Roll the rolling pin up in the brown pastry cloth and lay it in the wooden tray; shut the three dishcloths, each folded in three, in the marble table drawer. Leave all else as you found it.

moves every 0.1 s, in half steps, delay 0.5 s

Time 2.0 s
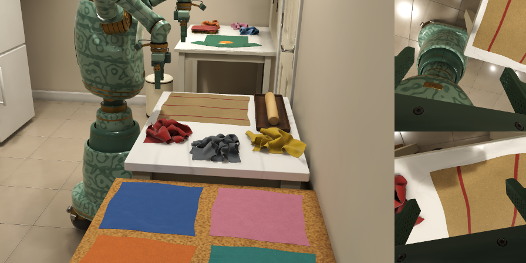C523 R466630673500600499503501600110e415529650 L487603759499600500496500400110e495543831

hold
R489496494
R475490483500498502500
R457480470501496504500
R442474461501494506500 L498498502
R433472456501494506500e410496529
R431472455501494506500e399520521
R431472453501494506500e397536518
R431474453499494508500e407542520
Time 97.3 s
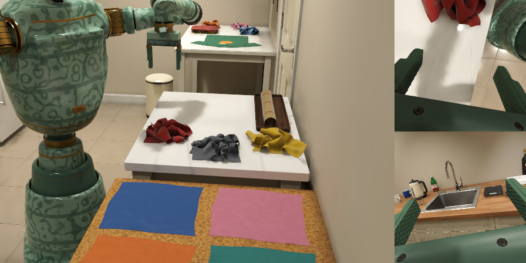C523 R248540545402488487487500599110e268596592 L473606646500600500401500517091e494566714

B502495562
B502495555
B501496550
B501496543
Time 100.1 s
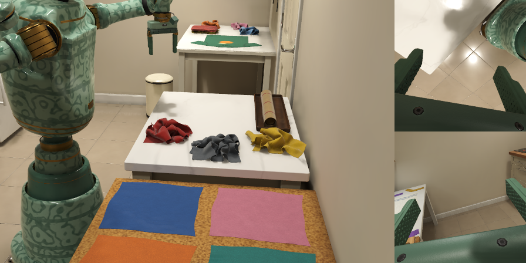C523 R361544485471501404404495529110e325593544 L467606702500600501408500460091e449566770

R553508487506468499500
R551506489509470497500
R551508489509468497500e507506495
R551508489506468499500e511510494
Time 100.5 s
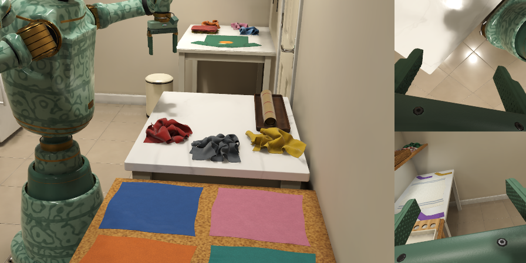C523 R373546481495507400400495505110e325593544 L467606702500600501408500460091e449566770

R546506490506472499500e509506494
R542504493506474499500e512502492
R531504495504480499500
R521502496502486498500
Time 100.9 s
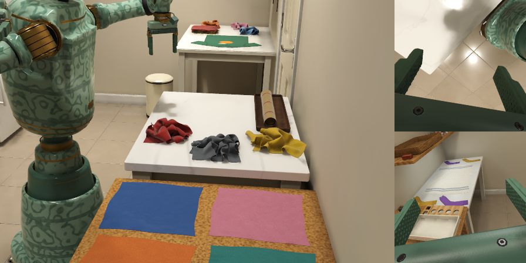C523 R385548478519512403402497481110e326593544 L467606702500600501408500460091e449566770

R513500498
R502500500500498500500
hold
hold
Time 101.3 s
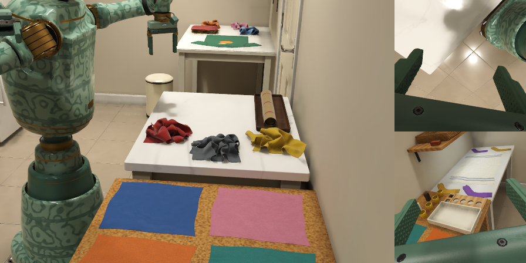C523 R394549476539517409408499461110e328594542 L467606702500600501408500460091e449566770

R516510513506496501500 L500500498
R536520529510492502500 L501502494500502500500
R554530542514488502500e508488491 L501504492500504500500
R568538553518486503500e513484486 L502506488500504500503
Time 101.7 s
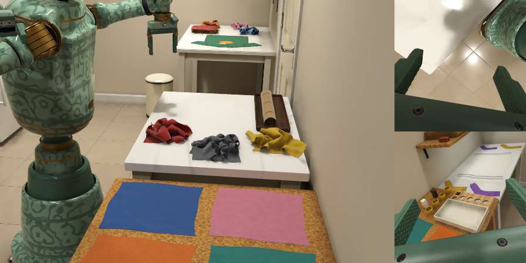C523 R397550476543517411410500456110e329595541 L467606702500600501408500460091e449566770

R571540557520484503500e511480486 L502506486500504500500
R569540557520484503500e515478484 L502506486500506500500
R565540558520484503500e519480483 L500506486500506500500
R563540558520482503500e521482483 L500506486498504500500
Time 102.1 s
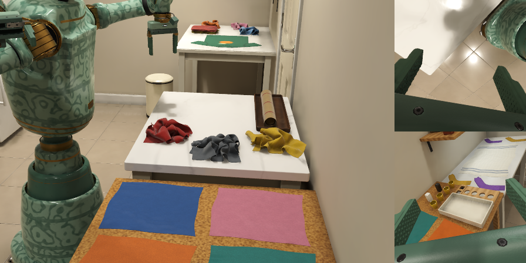C523 R402553480546522414412501453110e328593541 L468607701500600501408500461091e449566770

R563540558520482503500 L503508484498504500500
R561540559520484503500 L503506484500506500503
R558538561520484503500 L503506482
R555536558520482503500e527486482 L503508482500504500500
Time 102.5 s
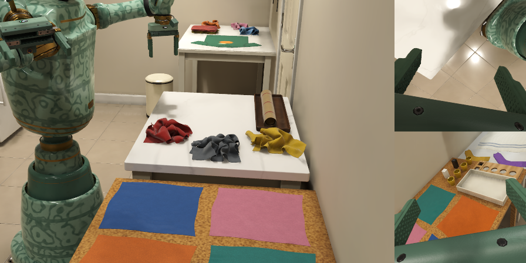C523 R418562492555535424418507443110e331589538 L468608698500600501406500465094e451567767

R551536558520482503500e531492483 L503508482500506500500
R548538559520484503500 L503506480
R544538561520484503500 L501506480500504500500
R542536560520484503500 L501508480500506500503
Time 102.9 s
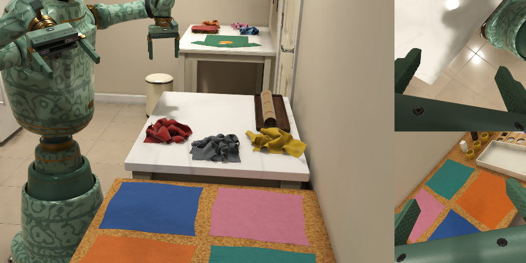C523 R432571505563546437425514435110e336585534 L469610695500600500405500469097e453568765

R538534560520484503500 L503508480
R534534561520484503500e528496489 L503508480498504500500
R528534558517494507500 L503508480498506500500
R525536555516506511500 L504508478500508500500
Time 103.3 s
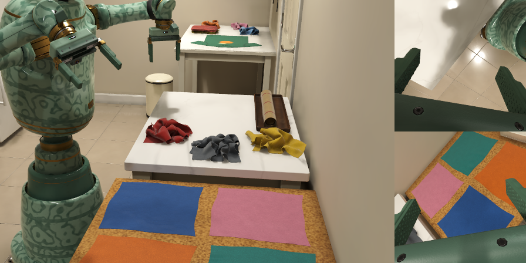C523 R443579518568556453433523429110e342582531 L469611690500600500404500472097e456569761

R523536555518516513500 L504510476500510500500
R523536555518520515497 L504510476500510500500
R521536554517520517500 L504508476500508500500
R521534552517520517500 L505508474500508500500
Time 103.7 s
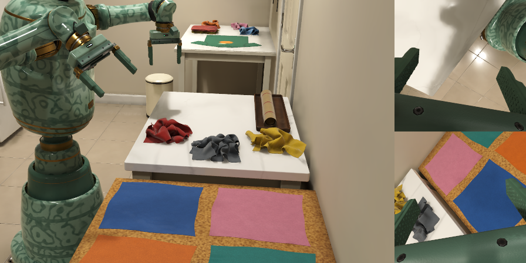C523 R452587531571564470440531426110e348580528 L470613686500600500403500475100e458571757

R519534552517522517500 L505510474500508498500
R519534554515522517500 L505510472500510498500
R519532556516520515500 L505510472498510500500e509520473
R517534556518520515497 L505510472498508500500
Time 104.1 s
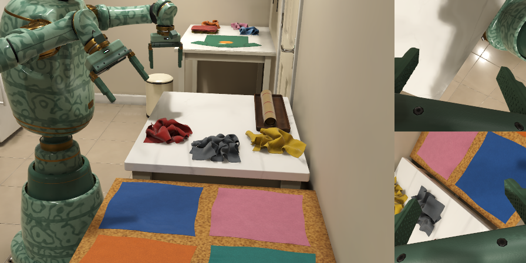C523 R457596543559575471428533439107e362575524 L471616680499600500402500482100e460572752

R515534555517522517500 L505510470500508500500
R513532555517522517500 L506510468500510500500
R513532555518520515500e561488521 L506510468500510500500
R510530557518520515500 L506510468500508500500
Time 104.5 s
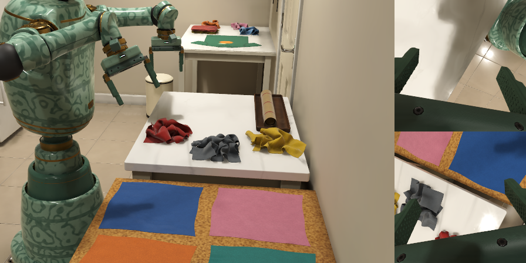C523 R462604555544585473416530456107e382572523 L472618674500600501401500489100e463574746

R508530558518522515495 L506510468498508500500
R508532558518520515497 L506512467498510500500
R506530556518520515500 L506512467500510498500
R504528556517520517500 L506512467500508498500
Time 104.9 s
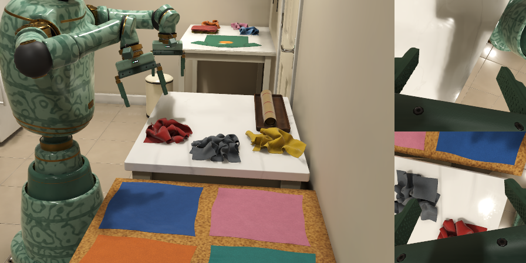C523 R465611568529593479406523474107e399570527 L474620668500600500400500496100e464578739

R501526553516520515500 L506510468500508500500
R500524547514516513500 L505508472500508500500
R499518538510512510500 L502508476e500516476
R497512526507510505500 L501506484498504500500
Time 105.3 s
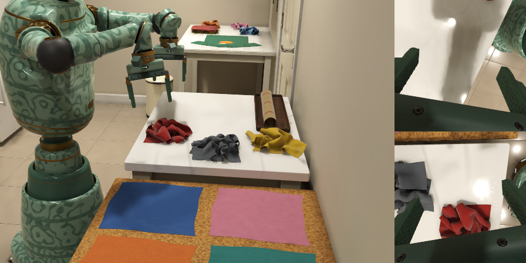C523 R468619580514598488401514492101e411569532 L475623660499600500400499503100e466580732

R498506514506506503500 L501502492
hold
hold
hold
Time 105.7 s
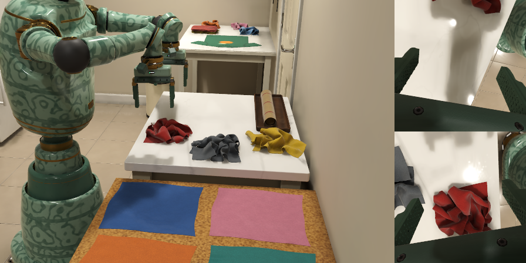C523 R468624591502600498400502507101e420570537 L477625654500600501400500509100e466582725

hold
hold
hold
L498500502
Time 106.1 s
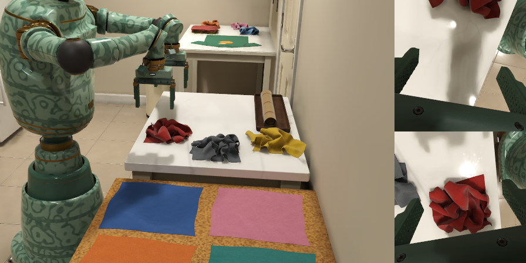C523 R468626594500600501401500511101e422571538 L477626652500600500401500511100e466584723

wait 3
R495514503502500500489 L492510499498500500490
R491530506504500499470 L485522495496500499471
R488544510506500499500 L477532492494500501500
R486554512508500499481 L470540489492500501482
R483558513510500500500 L468544488490500500500
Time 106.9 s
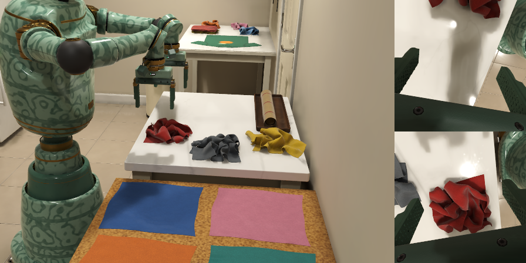C523 R468626594500600501401500511101e422571538 L477626652500600500401500511100e466584723

R483558515511500498486 L470544489490500500485
R485554514509500497500 L471540489492500501500
R486548510506500499492 L473534489494500501493e486542502
R488536508506500499500 L479528492494500501500
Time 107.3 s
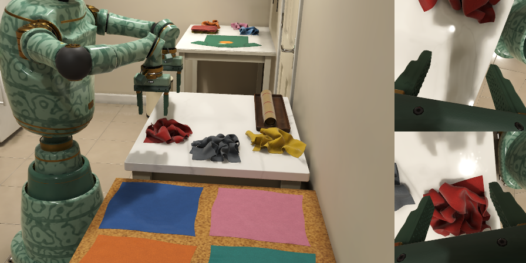C523 R466633595500600504401500511057e421575537 L473632651499600496401500511057e466589724

R493524507 L485520495
R495512503502500500500 L492510499
R498504502
hold
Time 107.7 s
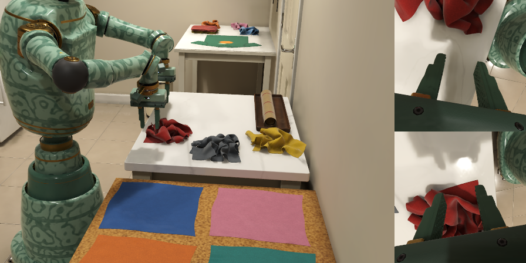C523 R463646598501599511401500511030e418583536 L466641648499599489401500510030e463598725

hold
R498498502500504500500 L498498500500492502500
R496498501498510500500 L496498497500484502500
R494500501498514500500 L495500495500476502500
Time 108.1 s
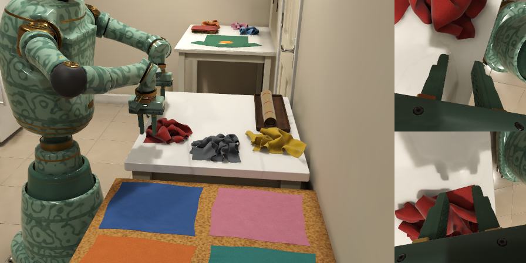C523 R462651599501599513401500511030e417586536 L464645647499599487401500510030e461604726

R491500503498518502500 L493500495499472504503
R491502503498520502500 L493500495499470504500
R493502503498520502500 L495500495499468504500
R493502503496520501500 L495502495499468504500
R495502505496518501500 L495502495499470504500
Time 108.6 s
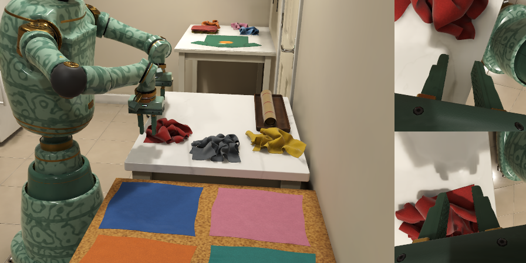C523 R461651599502599513401500514030e417586536 L464645647499599487400499504030e461603726

R497502506498518502500 L495502495499470504500e499502494
R495504503498520502500 L495502495499468504503
R495504503498520502500 L495504495501470504500
R497504506498520502500 L495504495501470504500
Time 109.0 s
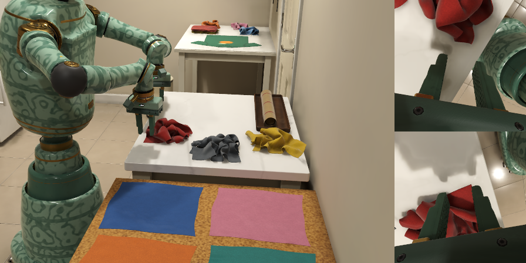C523 R460651600502599511404499528030e417586536 L462645646499599486402496481033e462602725

R497504506496518501500 L497504495499468504500
R497504504496518501500 L497504495499470504500
R497504504498520502500 L497504495499470504500
R497506506498520502500 L497506495499470504500
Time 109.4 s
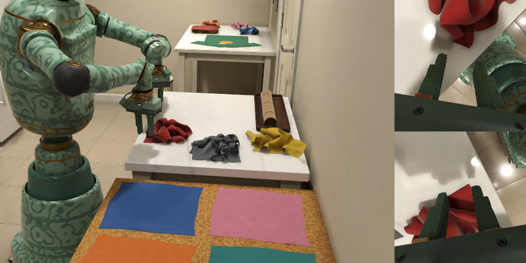C523 R459652601503600508409499542030e419586537 L461646644499599486409493458036e462601724

R499506506498520502500 L499506496499470504500
R499506506498520502500 L499506496499468504503
R499506506498520502500 L499508496499468504500e498508498
R499506506496518501500 L499508496499470504500
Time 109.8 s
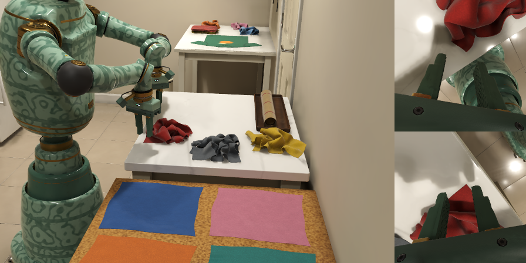C523 R459653602502600505417499555030e421586538 L461647643499599486422490438036e462600723

R499506506496516501500 L498508498499472504500
R501506504498514502500 L498510498499478504500
R503508505 L499518496500488502500
R505508507500502500500 L501524496500496500500
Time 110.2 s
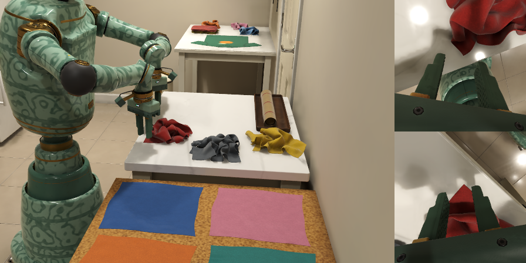C523 R458655603502600503426499568030e423586540 L460648642499599486440488421039e463600722

R507508507 L500528498
R507508507 L500528498
R505508507 L500522498
R503504505 L500516498
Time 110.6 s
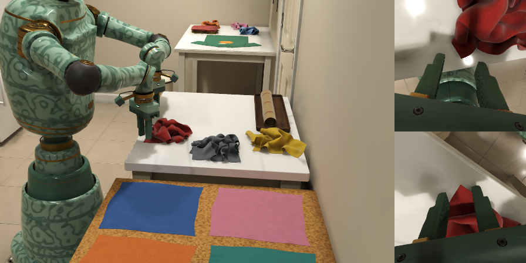C523 R459657604501600500436500577030e425586542 L460651641499599485458486410039e462601722

L500508500
R500500500
hold
hold
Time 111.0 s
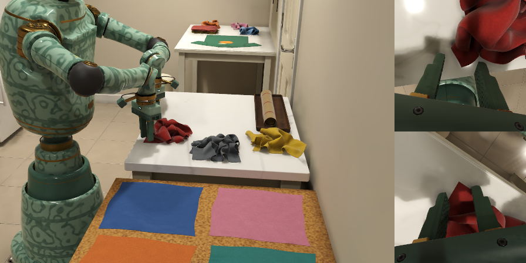C523 R460659606501600500437500577030e427587543 L461657641499599486460486410039e461605721

hold
R502500502 L500500500500500500491
R502502502 L500500500500500500481
R502502502
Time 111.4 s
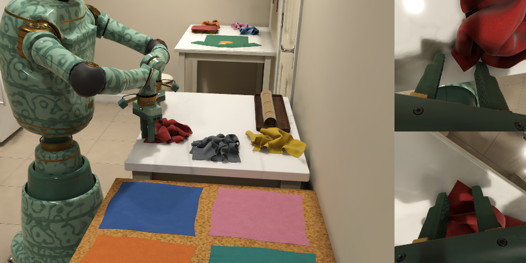C523 R461659606501600500436500577030e427588544 L461659640499599485459486410039e460606721

R500502500 L498500500
hold
hold
L500498500500500500489
hold
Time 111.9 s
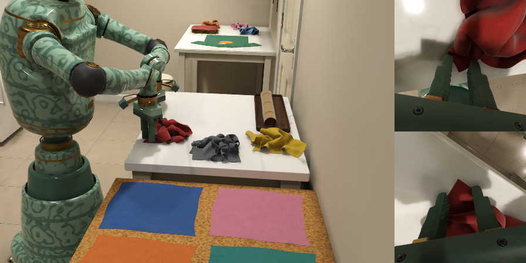C523 R461660606501600500437500577030e427588544 L461659640499599485459486410020e460606721

hold
L498500500500500500495
L498500502500500500495
hold
